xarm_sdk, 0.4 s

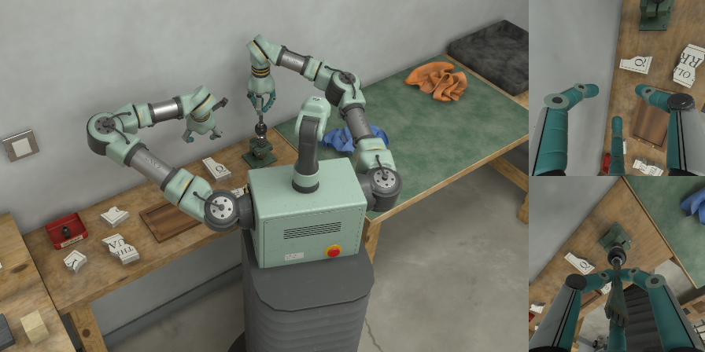R 559 20 239, 1 0 -100, -76 -65 0, 7, tips 0 -11 146, 10 6 146, -10 6 146. L 472 230 246, 47 0 -88, -45 -86 -24, 60, tips 0 38 147, 33 -19 147, -33 -19 146. Base. Camera -965 295 1478, 69 -13 -71, -18 -98 0
right.set_servo_cartesian([558.9, 19.6, 239.0, -179.8, -0.3, -49.2])
right.set_gripper_position(39)
right.move_thumb(0.0, -11.0, 145.6)
right.move_index(9.9, 5.7, 145.9)
right.move_middle(-9.9, 5.7, 146.0)
left.set_servo_cartesian([472.2, 230.5, 245.7, -164.9, -23.9, -33.9])
left.set_gripper_position(361)
left.move_thumb(0.0, 38.3, 146.9)
left.move_index(33.0, -19.1, 146.9)
left.move_middle(-33.1, -18.8, 146.4)
base.move(0.0, 0.0, 0.0)

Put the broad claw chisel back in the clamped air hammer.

right.set_servo_cartesian([558.8, 19.5, 224.7, -179.8, -0.2, -49.3])
right.set_gripper_position(0)
right.move_thumb(-1.0, -0.1, 139.7)
right.move_index(-5.0, -2.4, 136.9)
right.move_middle(6.0, -3.1, 135.9)
left.set_servo_cartesian([472.0, 230.6, 245.7, -164.9, -23.9, -33.9])
left.set_gripper_position(359)
left.move_thumb(0.0, 38.3, 147.0)
left.move_index(32.9, -19.0, 147.0)
left.move_middle(-33.2, -19.0, 146.4)
base.move(0.0, 0.1, 0.0)
